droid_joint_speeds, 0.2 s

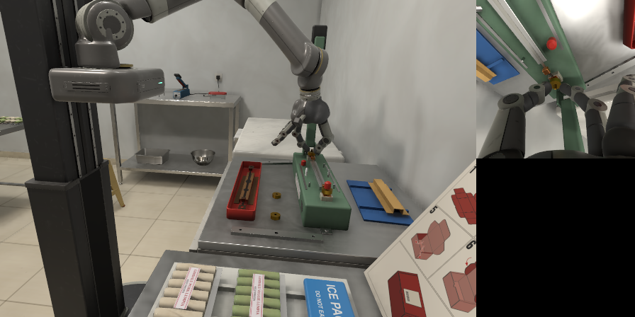R joints -44 59 -48 102 67 60 146, 644 152 104, 16 27 -95, -85 52 0, 14, tips 0 -19 176, 30 121 160, 0 18 178, -30 125 157. Torso joints 945. Base. Camera 499 -794 366, -10 94 -32, 99 11 3

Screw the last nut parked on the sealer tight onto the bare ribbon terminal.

[-0.44, 0.09, -0.31, 0.27, 0.51, -0.26, 1.23, 0.87, 0.000, -0.024, 0.000, 0.000, 0.000, 0.000, 0.000, 0.022, 0.005, 0.000, 0.000, 0.000, -0.002, 0.000, 0.000, 0.00]
